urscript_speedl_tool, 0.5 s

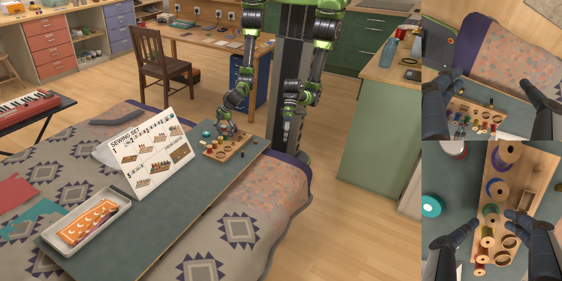R 73 973 1513, 8 100 -4, 95 -9 -31, 43, tips 0 -31 146, 12 29 147, -12 30 147. L 373 865 1332, -1 100 -1, -25 -1 -97, 100, tips 0 59 146, 12 -58 146, -12 -58 146. Base. Camera 1042, -1 56 83, 100 1 0

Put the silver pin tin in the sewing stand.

speedl(in_tool([0.000, 0.002, -0.026, 0.00, 0.00, 0.00]), a=5) # right
rq_move(167) # right
set_thumb([0.000, 0.000, 0.000]) # right
set_index([0.000, 0.000, 0.000]) # right
set_middle([0.000, 0.000, 0.000]) # right
speedl(in_tool([0.000, 0.000, 0.000, 0.00, 0.00, 0.00]), a=5) # left
rq_move(53) # left
set_thumb([0.000, 0.000, 0.000]) # left
set_index([0.000, 0.000, 0.000]) # left
set_middle([0.000, 0.000, 0.000]) # left
set_base([0.000, 0.000, 0.000])
